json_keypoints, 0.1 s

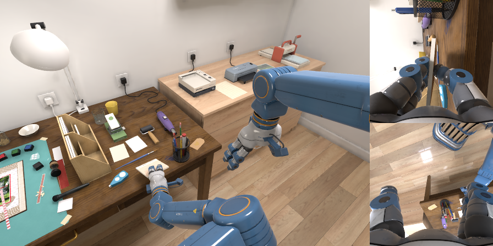R 478 -100 327, 0 0 -100, -41 91 0, 115, tips 0 -72 116, 15 70 117, -15 70 117. L 558 225 78, 89 40 -23, -17 -19 -97, 1, tips 0 13 115, 16 -9 120, -15 -11 121. Camera 65 16 748, 77 14 -62, 19 -98 0
{"right": {"points": [478.2, -99.5, 446.7, 506.0, -161.1, 326.9, 450.2, -38.6, 326.5], "thumb": [0.0, -71.7, 115.7], "index": [15.3, 70.5, 117.4], "middle": [-15.3, 70.5, 117.4]}, "left": {"points": [451.3, 177.8, 105.6, 556.1, 223.5, 67.7, 559.6, 227.4, 87.6], "thumb": [0.0, 13.2, 115.0], "index": [15.5, -8.7, 119.8], "middle": [-14.8, -11.2, 120.5]}}

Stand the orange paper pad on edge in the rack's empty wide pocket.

{"right": {"points": [478.1, -99.6, 446.4, 505.8, -161.3, 326.6, 450.1, -38.7, 326.2]}, "left": {"points": [457.9, 184.1, 145.6, 558.9, 235.1, 104.6, 561.8, 240.7, 123.6], "thumb": [0.0, 6.4, 111.4], "index": [15.1, -4.9, 116.8], "middle": [-15.2, -3.9, 116.8]}}
